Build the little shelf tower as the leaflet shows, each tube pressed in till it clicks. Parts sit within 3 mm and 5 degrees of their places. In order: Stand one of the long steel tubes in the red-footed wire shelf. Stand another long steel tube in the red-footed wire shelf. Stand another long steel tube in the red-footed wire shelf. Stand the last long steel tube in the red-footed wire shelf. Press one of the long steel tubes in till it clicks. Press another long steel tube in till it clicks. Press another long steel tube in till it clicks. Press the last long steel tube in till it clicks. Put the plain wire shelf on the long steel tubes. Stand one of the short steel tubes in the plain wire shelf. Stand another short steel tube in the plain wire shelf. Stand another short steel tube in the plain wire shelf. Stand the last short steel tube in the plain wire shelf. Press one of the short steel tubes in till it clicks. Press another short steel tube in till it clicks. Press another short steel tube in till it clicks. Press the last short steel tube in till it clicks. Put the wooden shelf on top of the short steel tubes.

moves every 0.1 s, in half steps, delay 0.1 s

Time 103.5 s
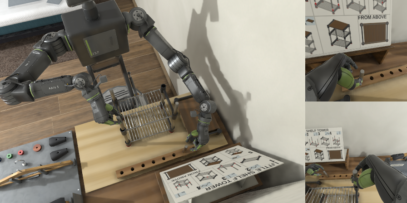C562 R463711336562578499498500400003t516533624i517558625m507545563r490543556l479540552e357681358 L548767324445580477462500593014t516474624i516432625m506457573r490460565l478461559e534726427

R498504500 L483516495t499502501i499498501m500500501r500500501l500500501
R498508500 L483518497m500500501
R498512502 L484516499l500500501
R498512502 L488512500t500502500i500499500
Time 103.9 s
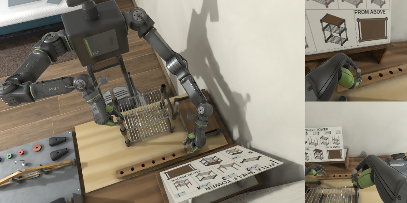C562 R463713336562578499498500400003t516533624i517558625m507545563r490543556l479540552e357682358 L545771323445580477462500593016t515475625i515431626m506457574r490460566l478461560e532727426

R498508502 L492506501
hold
L498496502
hold
hold
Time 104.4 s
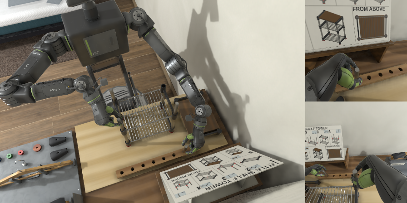C562 R463715336562578499498500400003t516533624i517558625m507545563r490543556l479540552e357683357 L544773323445581477462500592017t515476624i515430626m506457574r490460566l479461560e531728425

R498510502t502512497i502488496l500499501 Lt500495500i500506500
R498522502t501504499i501496499
R498518502t500499500i500501500l500501500 Lt500495500i500506500
R498502502t500497500i499503500l500501500 Lt500496500i500506500
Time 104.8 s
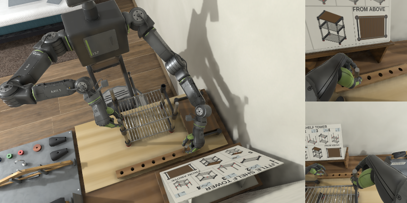C562 R463718336562579499498500400005t516532624i517559626m507545563r490543556l478539553e356685357 L544773323445580477462500592010t515471624i515436626m506457574r490460566l479461560e531728425

R491482504t500495500i499505500 Lt500496500i500506500
R483464505t500487500i499514499m500498503r500498504l500500502 Lt500496500i500506500
R475452507t499491500i499512499m500499504r500499504 Lt500496500i501505500
R473450509500502502500m500499509r500498507l501499505e482470511 Lt501497499i501505498
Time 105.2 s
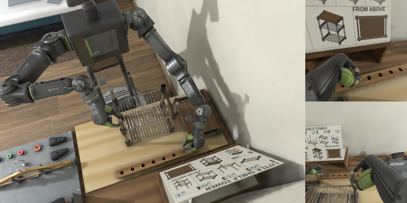C562 R459712336562578499498500400020t516522624i516570625m507544565r490541558l478540554e353683358 L544773323445580477462500593005t515469625i515441626m506457574r490460566l479461560e531728425

R483462519500506500500i499502500m500499507 Lt501491497i502510496m500500497r500500497l500500498
R494480525500510500500m499500506r500500504l501499504 L498492502t501485495i502515494l501500497
R501492518m499500503r500500502 L498470502t501484495m500500497r500500497
R501496508r500500502 L499442504i503515495m500500497r500500497l501499497
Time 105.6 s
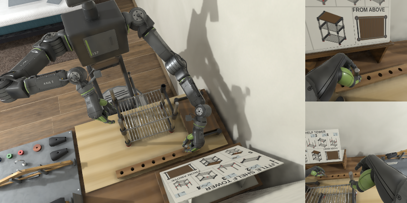C562 R457706340562579496493500400022t515521624i515573625m506543573r490541564l479539559e353678359 L544770322445580477462500593003t515467624i516443625m506456572r490460564l479461557e532728426

Rr500500502l500500501 L500420510500502500500t502487496i502512496m500500497r500500497
Rr500500502 L497408517500504500500t502493498i501506498m500500497r500500497l500500498
L496408535500508500500t502493498i500507497m500500497r500500497l500500498e538476528
L495414554500514500500t502491498i501509497m500500497l500500498
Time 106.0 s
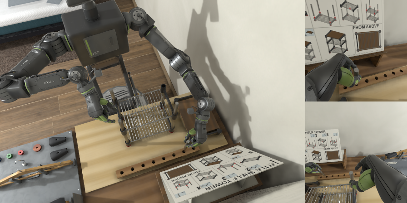C562 R457706340562579496493500400022t515521624i515573625m506543573r490541566l478539560e353678359 L544752326445581479465500594003t515467624i516443625m506456568r490460560l479460555e539724431

L496418566500516500500t502489497i502511496m500500497r500499497l500499498
Rm500501501 L496418570500518502500t502487496i502512496m500500497l500499498
L495422572500520502500t502485495i503514495m500500497
L493422572500520502500t502484495i503516494r499499499
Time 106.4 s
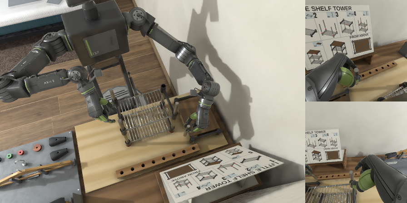C562 R458706340562579496493500400022t515521624i515573625m506543574r490541566l478539560e353678359 L542734341442581486477500597002t515466624i517443625m506456565r491459557l479459552e547720442

L491424573500520502500m500499498r499499499l500499499
L487426575500522500500t501489496i501511495
L480434581500524500500r500499499
L472440584500526502500t499502502i498495502m500501511r500502509l501502508
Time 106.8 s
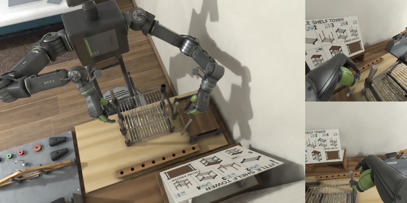C562 R458706340562579496493500400022t515521624i515573625m506544574r490541566l478539560e353678359 L539719358441581495493501600000t516460622i518450623m506455563r490458556l478458551e552716450

L467450585502528502500t500501501i499498501r500502509e517484536
L459458587500530502500t501494498i501506498m500501506r500501505l501501504
L452468586500532502500t500499500i499500500m500500503r500500503l500500502
L448476585500532502500t500503501i499496501m500500502
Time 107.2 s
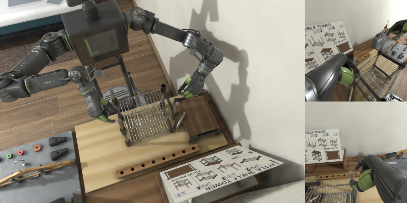C562 R458706340562579496493500400022t515521624i515573625m506544574r490541566l478539560e354678359 L530710377441581508514500599000t515460623i517449624m506457572r490460564l479460558e555714459

L465486553500520502500t500501501i500498501m500500502
Lt501495498i501505498m500500499r500499499l500500499
Lt501487495i502513495m500500497r500500497l500500497
L498498500500500500500t500501500i500499500m500500501r500500501l500500501
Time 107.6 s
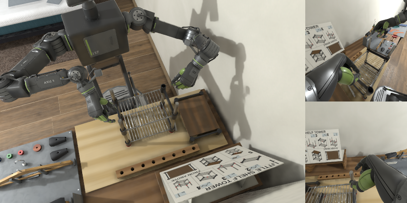C562 R458706340562579496493500400022t515521624i515573625m506544574r490541566l478539560e354678359 L526709384442580513523500597000t516459623i517448624m507457572r490460564l479460558e555715462

Lt500499500i500500501m499500500r500499500l500500501
Li500500501m500500499r500499499l501500500
L502504502497502496500t500499500i500501500r500500498
L516516497493504493500t500505501i499495500m500500499r500500499l500500499
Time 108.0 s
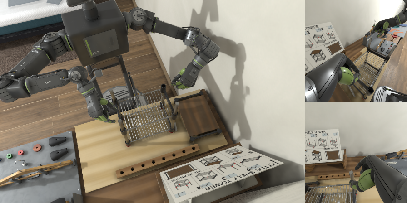C562 R458706340562579496493500400022t515521624i515573625m506544574r490541566l478539560e354678359 L526709384443581513523501597000t515460623i517447625m506457572r490459564l479461558e555715463

L527530491488508488500t500510501i499489500m500500502r500500502l500500501
L535542490483512485500t500512501i499487500m500500503r500500502l500500502
L535546492481516483500r500500502
L531546494482518481500i499495500
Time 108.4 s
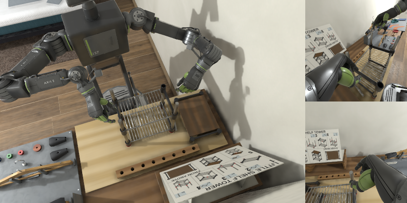C562 R458706340562579496493500400022t515521624i515573625m506544574r490541566l478539560e354678359 L534718382453588508532509594010t515471624i516435625m506457574r490459565l479461559e555717464

L526548497482518481500
L520546498483518485500
L518544501483520485500
L514544501483522485500
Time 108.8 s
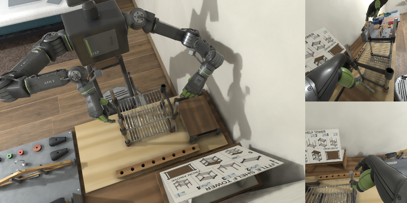C562 R458706340562579496493500400022t515521624i515573625m506544574r490541566l478539560e354678359 L540730381466594502547515587013t515473624i515434625m506457574r490459566l479461559e554721465

L509542503485522484500
L507542505485522486500
L505540505485522486500
L501538506486522488500
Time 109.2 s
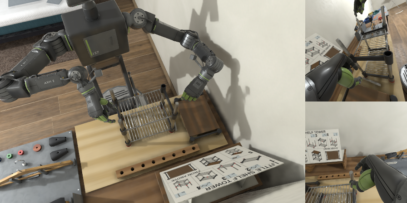C562 R458706340562579496493500400022t515521624i515573625m506544574r490541566l478539560e354678359 L543740381476597496562518576013t515473624i515434625m506457574r490459566l479461559e553724467

L499538508488522488500
L497538509488522488500
L496538509488524488500
L496536509488524488500
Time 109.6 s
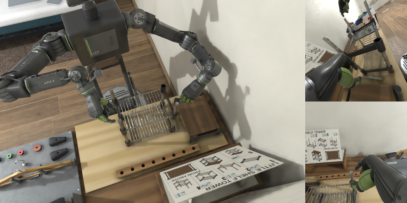C562 R458706340562579496493500400022t515521624i515573625m506544574r490541566l478539560e354678359 L544748382483598491575519564013t515473624i515434625m506457574r490459566l479461559e552727468

L496536511490524488500
L494538511490524488500
L494538511488522488500
L494536509488522488500
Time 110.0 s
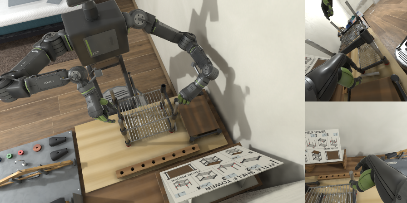C562 R458706340562579496493500400022t515521624i515573625m506544574r490541566l478539560e354678359 L543758384491598483588515546013t515473624i515434625m506457574r490459566l479461559e550730470

L494536509490524490500
L492540510490524490500
L489544506488522488500
L482552503490520490500
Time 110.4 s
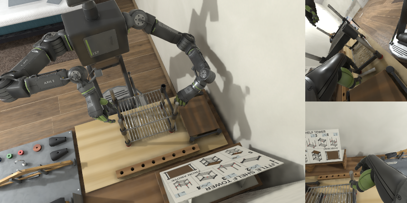C562 R458706340562579496493500400022t515521624i515573625m506544574r490541566l478539560e354678359 L542767385497597476595510528013t515473624i515434625m506457574r490459566l479461559e549733471

L473556497492518491500
L464560490493514493500
L461554487495508497500
L463546486
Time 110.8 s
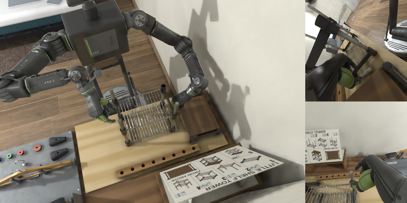C562 R458706340562579496493500400022t515521624i515573625m506544574r490541566l478539560e354678359 L536779383499596472598507518013t515473624i515434625m506457574r490459566l479461559e546738470

L472530489
L487512496
hold
hold
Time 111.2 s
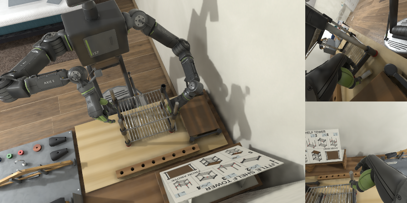C562 R458706340562579496493500400022t515521624i515573625m506544574r490541566l478539560e354678359 L532785381499596472598506518013t515473624i515434625m506457574r490459566l479461559e543741468

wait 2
L498498500
hold
L500498500
L500498500
hold
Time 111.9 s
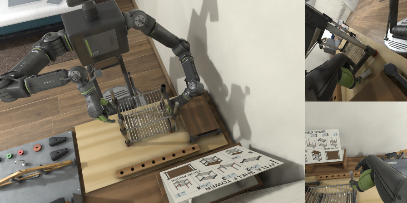C562 R458706340562579496493500400022t515521624i515573625m506544574r490541566l478539560e354678359 L533785381499596472598506518013t515473624i515434625m506457574r490459566l479461559e543741468

hold
L498514500
L498530498e495504495
L496536501
L498534500
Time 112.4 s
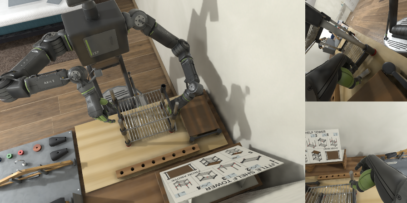C562 R458706340562579496493500400022t515521624i515573625m506544574r490541566l478539560e354678359 L532789381499596472598506518013t515473624i515434625m506457574r490459566l479461559e543742468

L498534502
L498528502
L498516502
L498508502
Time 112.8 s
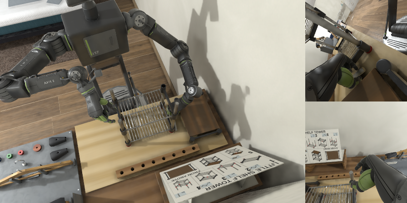C562 R457706340562579496493500400022t515521624i515573625m506544574r490541566l478539560e354678359 L532796380499596472598506518011t515471624i515434625m506457574r490459566l479461559e541744467

L500508502500502500500
Lt501503500
L498506500t502504501
Lt501503501
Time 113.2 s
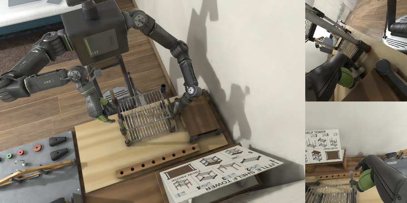C562 R457706340562579496493500400022t515521624i515573625m506544574r490541566l478539560e354678359 L533796381500596472598506517010t514470624i515434625m506457574r490459566l479461559e541744467

Lt501497500i500504499m500500499
L496506501t501491498i501510498m500500497r500500497l500500498
Lt502485496i502515496
Lt502485496i502513496m500500497r500500497l501500497
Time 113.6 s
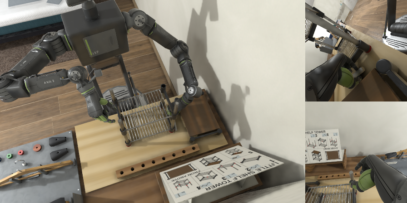C562 R458706340562579496493500400022t515521624i515573625m506544574r490541566l478539560e354678359 L533796381500596472598505517006t514469623i516440624m507457572r490459564l479461558e541744467

Lt503484496m500500497r500500497
Lm500500497l501499498
Lt502486496m500500497r500500497l500500498
Lt502489497i501507498m500500497r500500497l500500498
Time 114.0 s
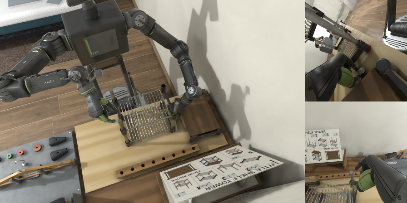C562 R458706340562579496493500400022t515521624i515573625m506544574r490541566l478539560e354678359 L533796381500596472598505517004t514468624i516441624m507456569r490459561l479460556e541744467

L494504501t501493498i500504499r500500498
L496498503500500498500t500497500i500501500m500500501r500500501l500500501
L497492505501500496500t500501500i500499500
L499490504501500496500t500503500i500498500
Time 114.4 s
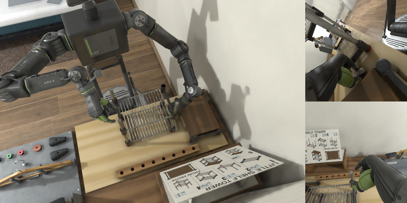C562 R458707340562579496493500400022t515521624i515573625m506544574r490541566l478539560e354678359 L533796381501596472598503517005t514468624i516440624m507456568r490460560l479460555e541744467

L503492504501500494500
hold
L500500502t501502500i500498500m500500502r500500502l500500502
L500504500i500497501m500501503
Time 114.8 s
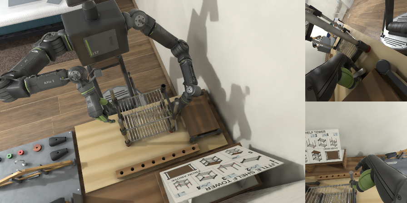C562 R457706340562579496493500400022t515521624i515573625m506544574r490541566l478539560e353678359 L533795381504596473598501517008t514470623i516438624m507456569r490460561l479460556e542743468

L498506502t501502501m500500502r500500502
L500506502t501503501m500500502r500500502l501500501
L500504502
Li499499500
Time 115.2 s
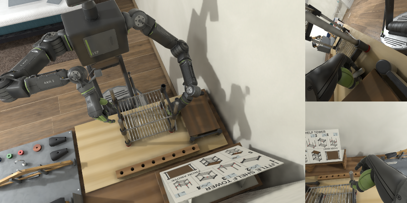C562 R457706340562579496493500400022t515521624i515573625m506544574r490541566l478539560e354678359 L533796381504596473598501517010t514471624i516436625m507457572r490460564l479460558e541744468

hold
Lt501503501
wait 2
L498504502
L496502501
L494502501t502504500
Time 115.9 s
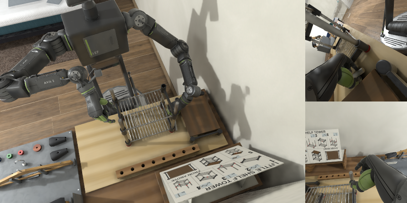C562 R457706340562579496493500400022t515521624i515573625m506544574r490541566l478539560e354678359 L533796381504596473598501518011t514472624i515436625m507457572r490460564l479460558e541744468

L496504501t502503500
hold
hold
L498502502t501497501i500503501m499500502r500500502l500501502
L501500504
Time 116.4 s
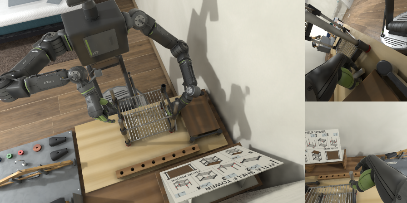C562 R457706340562579496493500400022t515521624i515573625m506544574r490541566l478539560e354678359 L533796381504596473598501518012t514473624i515436625m507457572r490460564l479460558e541744467

Lt501495500i500504500
Lt501494500i501507500
Lt501493499i501508499
hold
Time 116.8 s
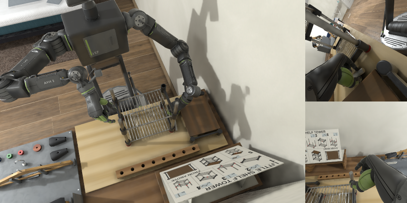C562 R457706340562579496493500400022t515521624i515573625m506544574r490541566l478539560e354678359 L533796381504596473598501517008t515470625i515437626m506457574r490460566l479461560e541744468

L500502502t500499499
Lt500491497i502513496m500500499r500500499l500499499
Lt502483494i504521492m500500497r500500497l500500497
L500498502t502478492i504525490l501500497
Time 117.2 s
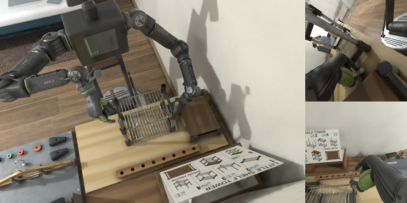C562 R457706340562579496493500400022t515521624i515573625m506544574r490541566l478539560e354678359 L533796381504596473598501517004t515467624i515440626m506457573r490460566l479461559e541744468

L501486504i504524490m500500497r500500497l501500497
L501472504m500500497r500500497l501499497
L498458502m500500497
L499450504m500500497r500500497l500500498
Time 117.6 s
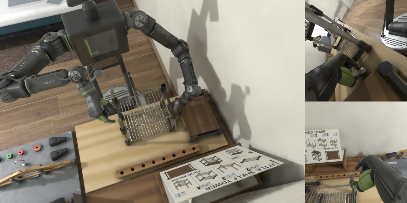C562 R458706340562579496493500400022t515521624i515573625m506544574r490541566l478539560e354678359 L533792381504596473598501518003t517467624i523442626m506457569r491460562l479460555e543742468

L508450509t501478492m501500497r500500497l500500498
L519452513
L526458518t506479493m500500497r499499497l500499498
L530464519t507482494i497520491m500500497
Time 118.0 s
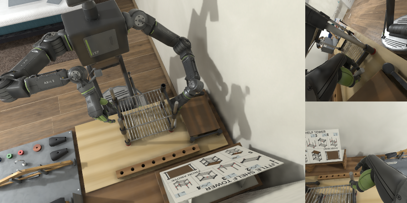C562 R457706340562579496493500400022t515521624i515573625m506544574r490541566l478539560e354678359 L536782383504596473598501518001t513466624i523442626m507457566r491460559l479460553e546738471

L519478513t509481493i497522490
Lt509479492i497523489m500499498r500499499l500499499
Lt509486495i497517493
Lt505490498i499510497m500498499r500499499l500499499
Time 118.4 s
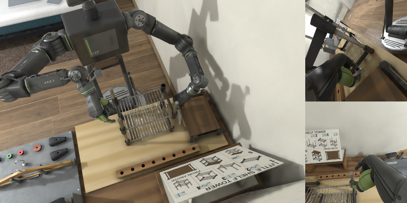C562 R458706340562579496493500400022t515521624i515573625m506544574r490541566l478539560e354678359 L540778385504596473598501517003t515467624i518442626m507456563r490459557l479459552e547736472

Lt501489497i500509497r500499499
Lt497489497r500498499
L499490504502498502500
L499472508507494507500
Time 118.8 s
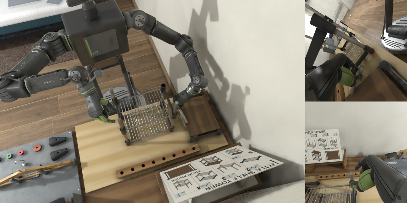C562 R458706340562579496493500400022t515521624i515573625m506544574r490541566l478539560e354678359 L540778385504596473598501518005t519467625i516441626m507454562r490457556l478458551e547736472

L500456510512492510500t499489496i502512496
L502450512515490514500
L504446511515488514500
L504440509515488516500
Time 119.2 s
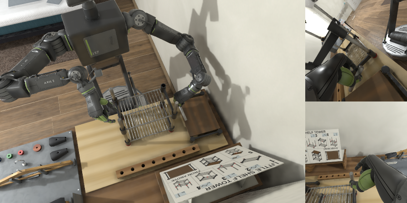C562 R458706340562579496493500400022t515521624i515573625m506544574r490541566l478539560e354678359 L540769388496598482597508525005t518468624i516441626m507454562r490457556l478458551e549733470

L505436507515488516500
L509434504515486516500
L511432502515486516500
L510430500515486516500t499488497
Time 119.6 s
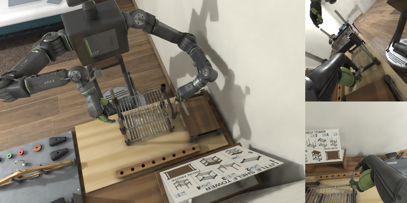C562 R458706340562579496493500400022t515521624i515573625m506544574r490541566l478539560e354678359 L541755390485599492592517535005t518468624i516441626m507454562r490457556l478458551e551728467

L510430500515484516500
L511432502515484514500
L507436503517486515500
L500442502517486515500
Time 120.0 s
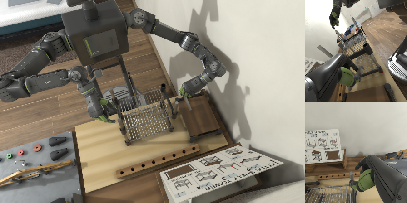C562 R458706340562579496493500400022t515521624i515573625m506544574r490541566l478539560e354678359 L543742390475597499586522546005t517468624i516441626m507454562r490457556l478458551e552724464

L494446503515486516500
L491452504515488516500e506480491
L487458504517488515500e505484493
L485460505517488517500
